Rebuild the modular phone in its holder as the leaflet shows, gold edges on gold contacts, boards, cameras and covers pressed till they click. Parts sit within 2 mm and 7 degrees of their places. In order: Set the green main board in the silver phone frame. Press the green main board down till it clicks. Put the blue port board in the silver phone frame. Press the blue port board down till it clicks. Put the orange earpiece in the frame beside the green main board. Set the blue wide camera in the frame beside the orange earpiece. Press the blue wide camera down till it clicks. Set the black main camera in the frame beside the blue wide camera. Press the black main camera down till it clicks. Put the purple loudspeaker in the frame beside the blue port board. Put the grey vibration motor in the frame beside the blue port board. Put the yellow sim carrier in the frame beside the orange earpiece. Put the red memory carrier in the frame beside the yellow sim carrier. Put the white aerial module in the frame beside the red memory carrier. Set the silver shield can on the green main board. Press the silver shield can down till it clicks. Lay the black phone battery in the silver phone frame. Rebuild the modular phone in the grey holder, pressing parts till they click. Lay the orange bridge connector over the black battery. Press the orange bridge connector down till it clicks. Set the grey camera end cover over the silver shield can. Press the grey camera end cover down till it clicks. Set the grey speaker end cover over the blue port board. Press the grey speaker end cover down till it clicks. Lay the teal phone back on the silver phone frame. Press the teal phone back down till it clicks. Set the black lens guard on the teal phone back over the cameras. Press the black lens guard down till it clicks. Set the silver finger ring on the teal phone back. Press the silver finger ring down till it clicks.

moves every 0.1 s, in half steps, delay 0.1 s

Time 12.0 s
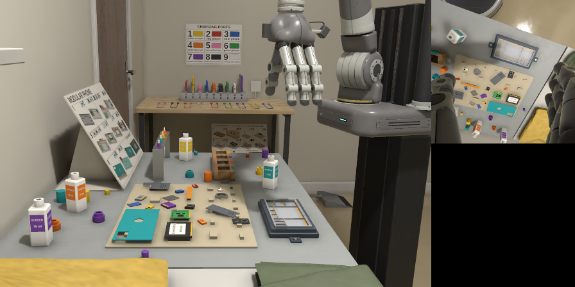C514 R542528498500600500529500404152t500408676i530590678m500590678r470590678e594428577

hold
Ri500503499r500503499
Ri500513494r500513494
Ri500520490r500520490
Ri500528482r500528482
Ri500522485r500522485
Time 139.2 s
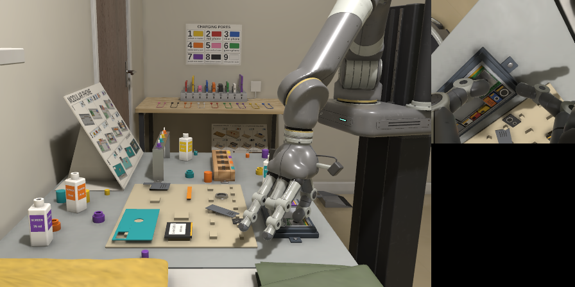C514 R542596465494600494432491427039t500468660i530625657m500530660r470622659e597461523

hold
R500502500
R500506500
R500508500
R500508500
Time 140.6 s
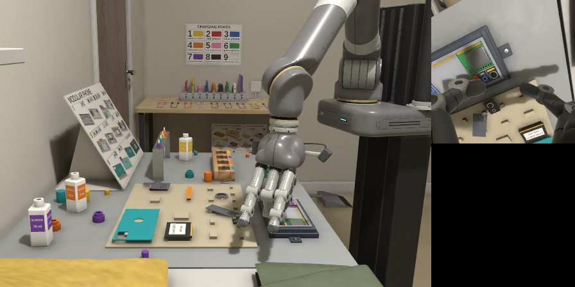C514 R532589465497600493465493407052t500461661i530625657m500536662r470622659e587460528

R418488493503410499500
R417494495504412500500
R419498495504410502500e423550517
R417500495501406503500e408558530
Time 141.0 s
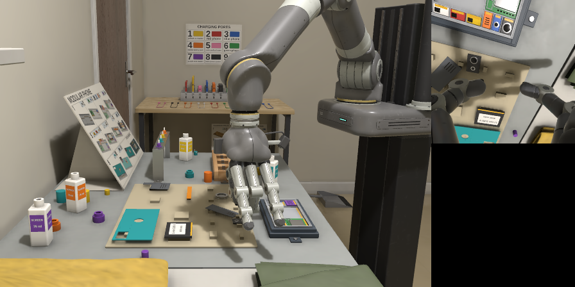C514 R514587464502600496533496406052t500461661i530625657m500536663r470622659e570468530

R415500496501404503500e403568536
R415504496501408503500e412580532
R420508493501414503500e435588520
R430512496500424504500e458582501
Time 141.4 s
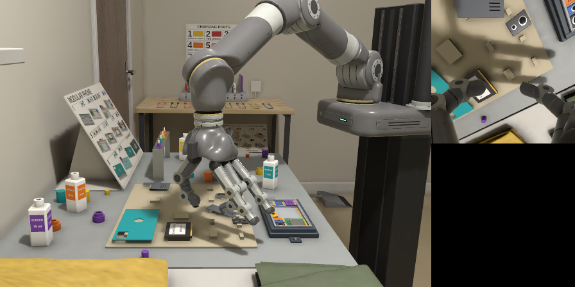C514 R496587463502600499587498451052t500461661i530625657m500536663r470622659e550483537

R443516495498436504500e481570489
R463518495499454502500
R479518498501474503500
R490510498501488503500
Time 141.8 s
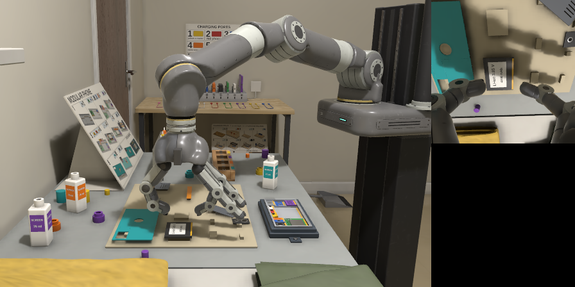C514 R483590462501600500600499498052t500461661i530625657m500536663r470622659e544500536

hold
hold
hold
R502514501
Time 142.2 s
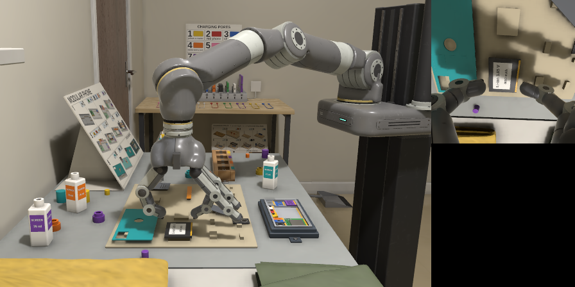C514 R482591462500600501600500503052t500461661i530625657m500536663r470622659e544502535

R502528501
R502532501
R500524500
R500516500
